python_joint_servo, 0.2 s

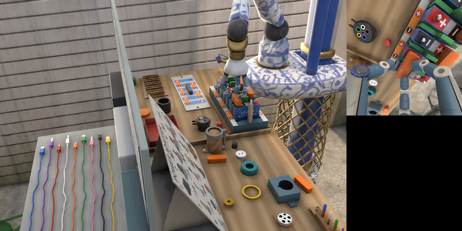R joints -19 29 39 97 -20 60 -116, 369 354 142, -1 2 -100, -100 -1 0, 35, tips 0 -29 146, 20 12 146, -20 12 146. Torso joints 532. Base. Camera 785 1513 838, -12 -83 -54, -98 18 -5
arm.servo_j([-0.335, 0.515, 0.685, 1.697, -0.352, 1.050, -2.016])
arm.gripper.move(0.035)
arm.move_thumb(0.000, -0.029, 0.146)
arm.move_index(0.020, 0.012, 0.146)
arm.move_middle(-0.020, 0.012, 0.146)
torso.move(0.532)
base.move(0.000, 0.000, 0.000)

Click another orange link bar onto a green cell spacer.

arm.servo_j([-0.345, 0.538, 0.672, 1.680, -0.371, 1.052, -2.014])
arm.gripper.move(0.036)
arm.move_thumb(0.000, -0.027, 0.147)
arm.move_index(0.022, 0.013, 0.146)
arm.move_middle(-0.022, 0.013, 0.146)
